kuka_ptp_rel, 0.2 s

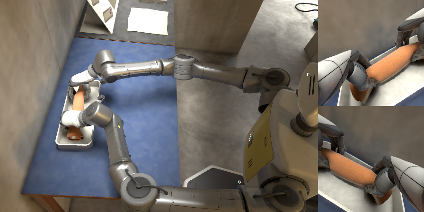R joints 67 28 -47 58 61 -52 19, 882 -114 39, 4 23 -97, 94 33 12, 20, tips 15 32 134, 25 70 135, 7 67 135, -11 63 132. L joints 81 30 -86 74 43 -57 96, 843 21 40, 16 -18 -97, -97 -20 -12, 15, tips 15 -31 134, 25 -64 136, 7 -62 136, -11 -57 131. Torso joints 603. Base. Camera 441 502 980, 7 -59 -80, -96 -25 10

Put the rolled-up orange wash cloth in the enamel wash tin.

R: PTP_REL {A1 -0.80, A2 0.34, A3 -0.07, A4 1.03, A5 0.19, A6 -1.07, A7 0.55}
R: GRIP(18.2)
L: PTP_REL {A1 -0.60, A2 0.07, A3 0.38, A4 0.66, A5 1.08, A6 -0.26, A7 -0.15}
L: GRIP(0.6)
